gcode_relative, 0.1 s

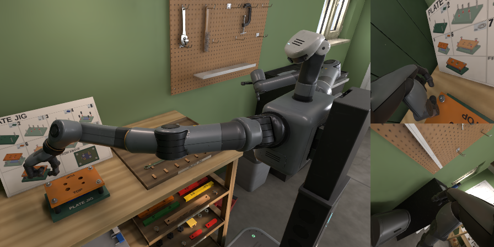R 475 -470 140, -5 -36 -93, 49 -82 29, 96, tips 17 -13 122, 29 106 123, 6 107 125, -18 107 121. L 568 772 116, 2 6 -100, -56 -83 -6, 11, tips 17 -27 107, 26 -65 109, 6 -44 75, -13 -40 67. Base. Camera -226 828 687, 64 -59 -49, -67 -74 1

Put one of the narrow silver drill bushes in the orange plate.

T2 G91 G1 X0.0 Y0.0 Z0.0 A0.0 B0.0 C0.0 S11.3
